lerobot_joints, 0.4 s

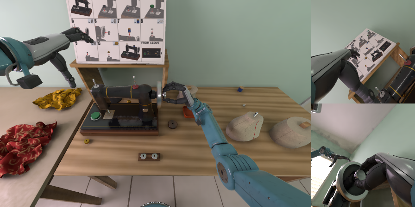R joints 44 3 -5 56 131 -80 -81, 566 -46 206, 0 100 -1, 26 1 97, 31, tips 15 23 124, 24 69 126, 6 68 125. L joints 107 77 -77 134 50 -49 55, 534 236 368, 56 -18 -81, -77 26 -58, 96, tips 15 32 111, 21 -124 111, 4 -125 112. Torso joints 224. Base. Head 0 46. Camera 184 0 539, 70 0 -72, 0 -100 0
{"right_j1.pos": 43.5, "right_j2.pos": 2.7, "right_j3.pos": -5.2, "right_j4.pos": 56.4, "right_j5.pos": 131.3, "right_j6.pos": -79.8, "right_j7.pos": -81.2, "right_grip.pos": 32, "right_thumb_x.pos": 15.2, "right_thumb_y.pos": 23.0, "right_thumb_z.pos": 124.3, "right_index_x.pos": 23.9, "right_index_y.pos": 68.9, "right_index_z.pos": 125.5, "right_middle_x.pos": 6.1, "right_middle_y.pos": 68.2, "right_middle_z.pos": 125.5, "left_j1.pos": 107.4, "left_j2.pos": 77.2, "left_j3.pos": -76.9, "left_j4.pos": 133.9, "left_j5.pos": 50.3, "left_j6.pos": -49.4, "left_j7.pos": 55.5, "left_grip.pos": 100, "left_thumb_x.pos": 15.2, "left_thumb_y.pos": 31.9, "left_thumb_z.pos": 111.2, "left_index_x.pos": 21.4, "left_index_y.pos": -124.5, "left_index_z.pos": 111.0, "left_middle_x.pos": 4.1, "left_middle_y.pos": -125.4, "left_middle_z.pos": 112.2, "t1.pos": 224.3, "forward.pos": 0.0, "left.pos": 0.0, "turn_left.pos": 0.0, "pan.pos": 0.0, "tilt.pos": 45.8}

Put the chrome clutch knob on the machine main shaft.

{"right_j1.pos": 43.5, "right_j2.pos": 2.3, "right_j3.pos": -5.3, "right_j4.pos": 56.5, "right_j5.pos": 131.1, "right_j6.pos": -79.5, "right_j7.pos": -81.4, "right_grip.pos": 16, "right_thumb_x.pos": 16.3, "right_thumb_y.pos": 37.0, "right_thumb_z.pos": 121.3, "right_index_x.pos": 22.9, "right_index_y.pos": 63.0, "right_index_z.pos": 124.5, "right_middle_x.pos": 6.1, "right_middle_y.pos": 62.8, "right_middle_z.pos": 124.2, "left_j1.pos": 107.4, "left_j2.pos": 77.3, "left_j3.pos": -76.9, "left_j4.pos": 133.9, "left_j5.pos": 50.3, "left_j6.pos": -49.4, "left_j7.pos": 55.5, "left_grip.pos": 100, "left_thumb_x.pos": 15.2, "left_thumb_y.pos": 32.0, "left_thumb_z.pos": 111.2, "left_index_x.pos": 21.8, "left_index_y.pos": -125.3, "left_index_z.pos": 110.5, "left_middle_x.pos": 4.0, "left_middle_y.pos": -125.4, "left_middle_z.pos": 112.2, "t1.pos": 224.3, "forward.pos": 0.0, "left.pos": 0.1, "turn_left.pos": 0.0, "pan.pos": 0.1, "tilt.pos": 45.8}
